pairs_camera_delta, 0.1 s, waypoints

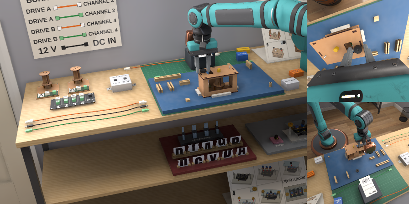R 201 -133 1632, 9 87 48, -98 15 -10, 33. Camera 808, -8 -87 -48

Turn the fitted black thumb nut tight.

position x=+1 y=+0 z=+0 rotation rx=-4.1 ry=-40.6 rz=-22.3
